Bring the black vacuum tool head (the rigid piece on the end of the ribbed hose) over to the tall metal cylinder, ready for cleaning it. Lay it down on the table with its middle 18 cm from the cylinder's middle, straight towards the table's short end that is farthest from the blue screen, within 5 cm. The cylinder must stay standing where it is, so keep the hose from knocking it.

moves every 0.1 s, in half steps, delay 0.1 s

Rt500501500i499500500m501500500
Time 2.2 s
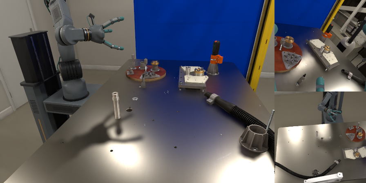C526 R472532492582507557557504418142t500418647i571541647m429541647e392487517

R507500497499502503500t500512500i490494500m510494500
R519500493497502508500
R536500488492504514500t500511499i491495499m509495499
R551500482488506520500t500507499i491495499m509495499
R568504476488510524500t500506500i490495500m510495500
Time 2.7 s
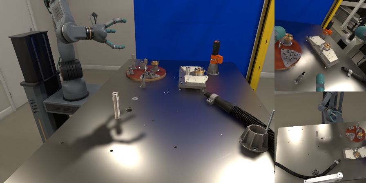C526 R476533491582513556555505417122t500431647i560534647m440534647e391487517

R583508470486514531500t500505500i490494500m510494500
R596512467485518534500t500505500i491494500m509494500
R605518466486520536500t500507500i496497500m504497500
R609524466486522536500t500508500i496498500m504498500
R611530465484522536500t500503500i499500500m501500500
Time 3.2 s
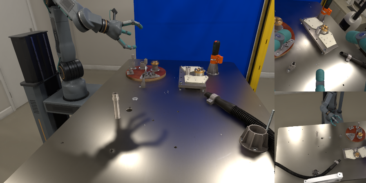C526 R496537484581539544545508411097t500441646i547527647m453527647e393487512

R613536465481524535500t500506501i485492499m515492499
R615540466482526531500t500502500i499499500m501499500
R615544466480526527500t500501500i499500500m501500500
R614548468479526523500t500501499i506503500m494503500
R614550468478526519500
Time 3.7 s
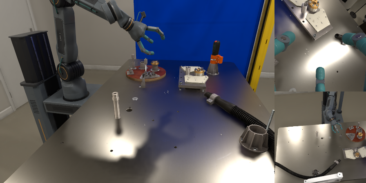C526 R521546476574563524527505404086t500446647i543525647m457525647e407488502

R612552469478526515500t500502500
R612552469477526513500
R612554469478526509500
R611558470479526506500
R608562469480526504500
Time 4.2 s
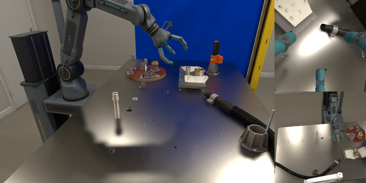C526 R546559469568574499508491401088t500448647i545526646m455526646e429494496

R605564468479526502500
R603568466478526500500
R599572463480526497500
R594576461480528497500
R591574458479530495500
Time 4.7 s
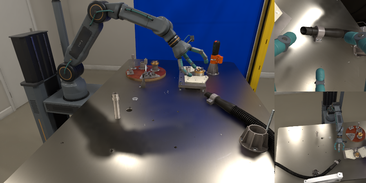C526 R570574461564573475489476404088t500448647i545526646m455526646e453507495

R584572457478530493500
R575562462477528492500
R561550470479526491500
R547536477484522491500
R535524484486516492500
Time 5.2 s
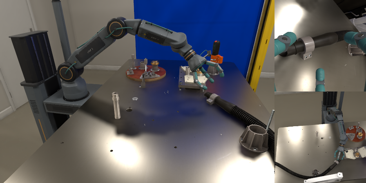C526 R587588453559565452468463413088t500448647i545526646m455526646e473527495

R520514490491510493500
hold
hold
R499498498
hold
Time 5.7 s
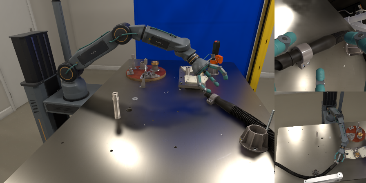C526 R591591451558560445462461416088t500448647i545526646m455526646e479534497

hold
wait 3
R496496500
hold
hold
R497498499
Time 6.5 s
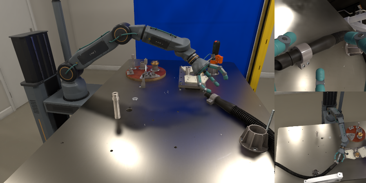C526 R591590451558560445462460417088t500448647i545526646m455526646e479534497

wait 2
R503508486
R508522476
R512542465500502500500
R513552463t500501500i499500500m501500500
R510558466t500506500i492496500m508496500
R507554474t500505500i496498500m504498500
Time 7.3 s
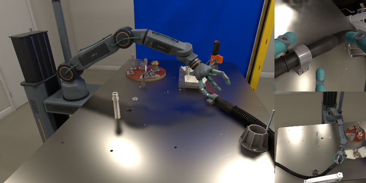C526 R593597446557560445461460417088t500448647i545526646m455526646e481540494

R504542483t500504500i494497500m506497500
R503532490t500511498i488493498m512493498
R500518494t500503500i496497500m504497500
R497510497t500510499i489493498m511493498
R495504498t500500501i502501501m498501501
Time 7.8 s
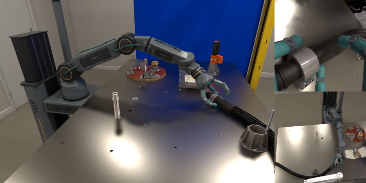C526 R594607442557560444461460417063t500459646i534519646m467519646e484546491

R495504498t500503501i500500501m500500501
R495504498
R495504498t500503500i498499500m502499500
R495506498t500504499i493496499m507496499
R497508497t500511497i485491496m515491496
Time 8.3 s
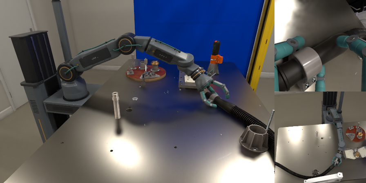C526 R594608441558560445461461417060t500463647i533519647m467519647e484546491

R497508497t500517494i478487491m522487491
R497508497t500515495i480489491m520489491
R495506498t500515496i480492492m520488491
R496506500t500511497i481497493m520486491
Rt500510498i481499494m519485492
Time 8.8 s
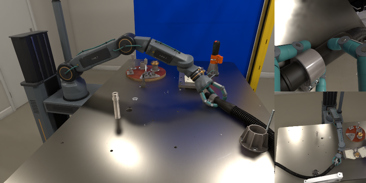C526 R593609441558560444461460417037t500475643i523508643m476516644e484546491

Rt500508498i482502495m517484492
Ri482503495
Rt500509497i481503494m517483491
Ri480504493m517482491
R497504497501502502500
Ri479505493
hold
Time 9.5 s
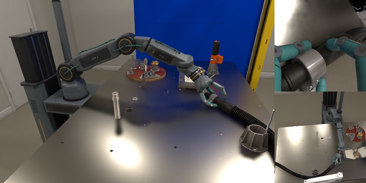C526 R593609441557560444461460417036t500475644i522507643m476517645e484546491

Ri479507493m517481491
hold
R497502499
R497486499500500500500i479508493m517480490
R499468498499498498500
R499442496
R497424497499498496500
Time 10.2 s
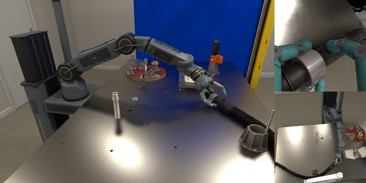C526 R593608441558560444462459417036t500476644i519509643m472515645e484546491

R494406496499498496500t500508497i484506494m522484490
R493392494499496496500i486503495m524486490
R490378491497496497500
R489372487496494495500i489500497m525487490
R487370484496494495500
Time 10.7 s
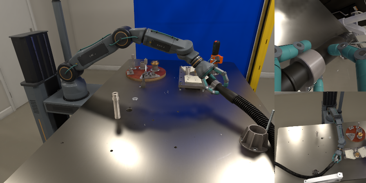C526 R593587440560558445463459417037t500474644i514514643m469512645e479537491

R486370480493494494500t499510497i491499497m526488490
R482372477493494494500
R482376475493494494500t499510496i492499496m527490489
R479386474493494494500
R479402474493494494500t499510496i494498497m528490489
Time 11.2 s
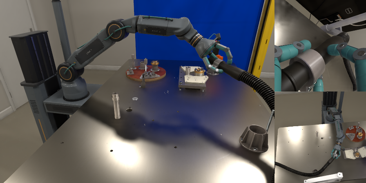C526 R590559435565554447465459416037t500474645i514514643m469512646e473528489

R480420476493496494500
R486440480494496496500t499510497m528491489
R490462487t499510497i494497498
R495482493t499510496
Rt499510496i494496497m528491489
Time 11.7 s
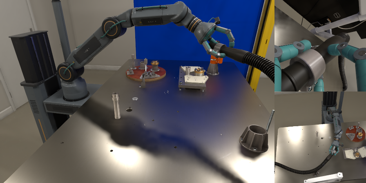C526 R587543431568551447467457416037t500474645i515514643m470513646e470525486

R498496501497498497500t499510496
R498496501t499510496
Rt499510496
Rt499510496
Rt499510496i493496497m528491488
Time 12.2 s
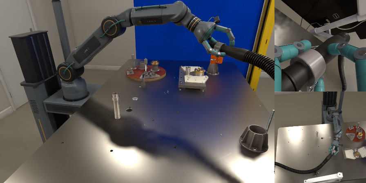C526 R586543430569550447467457416037t500474645i515514643m470514646e469524486

Rt499510496
Rt499510496m528492488
R500494500t499510496
Rt499510496i493496497m528492488
Rt499510496
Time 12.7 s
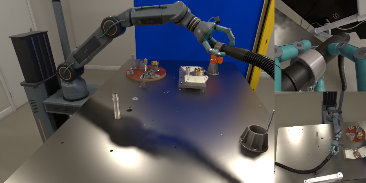C526 R587543430569550447467457416037t500474645i516513643m471514645e469524486

Rt499510496
Rt499510496
Rt499510496m528492488
Rt499510496
R496494501t499509496
R487492501496494501500t499509496
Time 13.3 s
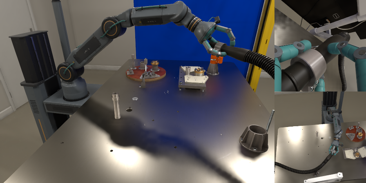C526 R587543430569550447467457416037t500474645i516513644m472515645e469524486

R471490498497490503500t499509496
R454486497497484508500t499509496
R439482498495478510500t499509496m528492488
R429480495494474511500t499509496
R420480493494470513500t499509496
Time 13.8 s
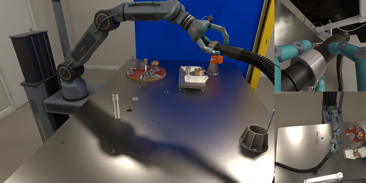C526 R579541430571553454478454414037t500474644i517513644m472515645e462516486

R417484490494468513500t499509497
R417486485492468512500t499509497
R419490480492468512500t499509497i493496497
R423492472491468510500t499510496
R425498463491466510500t499510496m528492488
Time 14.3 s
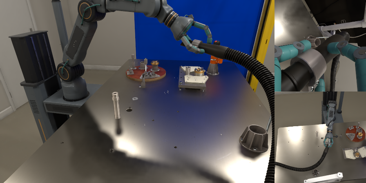C526 R562539427574558466500450414037t500474644i517513644m472515645e446504484

R429504455490466508500t499510496i492497497
R432512441490466508500t499509497
R432520430488464507500t499509497
R433532417488464507500t499509497
R434538408485462506500t499509497
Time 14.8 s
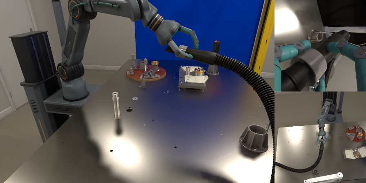C526 R545542415576563483528445421036t500474644i518512644m473515645e437502477

R435548405485460506500t499509497i491498497m527491488
R435556405487460505500t499509497
R433564410488460502500t499509497i491499497
R430570420492460501500t499509497m526490488
R424578437493460498500t499509497
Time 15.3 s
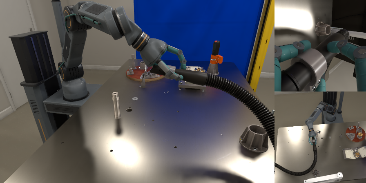C526 R530555394575566500552441438036t500474645i518511644m474516645e436511459

R421586456495460498500t499509497
R417588479497462497500t499509497
R413590497499462498500t499509497
R411588513499464498500t499509497i490500497m526489488
R409584525499466498500t499509497
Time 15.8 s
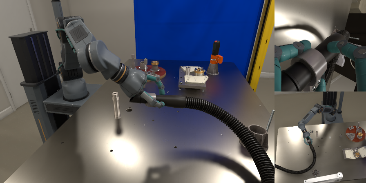C526 R514573387573566519566440455036t500474645i518511644m474516645e431520444

R407580530499470498500t499509497
R404578529501474497500t499509497m526489488
R401576521501476497500t499509497
R397572512501480497500t499509497i491500497
R396564498t499509497
